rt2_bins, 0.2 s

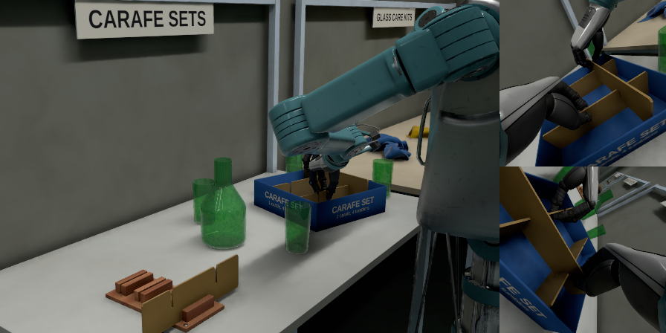R 548 -203 81, 35 0 -94, 25 96 9, 0, tips 15 41 123, 20 52 124, 5 53 124. L 442 -87 60, 3 -28 -96, -95 28 -11, 0, tips 15 -40 123, 21 -52 125, 4 -52 125. Base. Camera -238 1151 506, 58 -77 -26, -80 -60 1

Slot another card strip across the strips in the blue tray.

0 127 127 126 128 128 128 255 128 128 128 128 128 128 128 128 128 128 128 128 128 128 128 255 128 128 128 128 128 128 128 128 128 128 128 128
